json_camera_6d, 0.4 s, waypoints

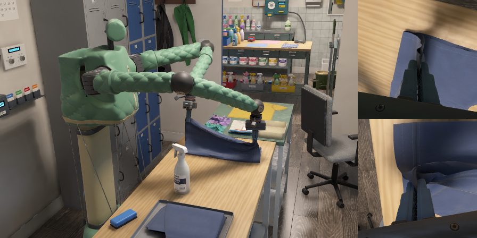R 447 126 2210, 3 94 35, -100 0 9, 3. L 59 7 2334, -7 99 10, 34 -7 94, 4. Base. Camera 1861, -3 -94 -35
{"right": {"position": [0.447, 0.126, 2.210], "rotation": [-0.089, 0.349, -0.933, -0.996, -0.002, 0.094], "gripper": 0.003}, "left": {"position": [0.059, 0.007, 2.334], "rotation": [-0.938, -0.095, 0.333, 0.341, -0.071, 0.938], "gripper": 0.004}, "base": [0.000, 0.000, 0.000]}

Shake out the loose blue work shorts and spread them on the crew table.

{"right": {"position": [0.457, 0.134, 2.238], "rotation": [-0.138, 0.348, -0.927, -0.990, -0.016, 0.142], "gripper": 0.000}, "left": {"position": [0.073, 0.022, 2.375], "rotation": [-0.938, -0.095, 0.333, 0.337, -0.019, 0.941], "gripper": 0.000}, "base": [0.000, 0.000, 0.000]}
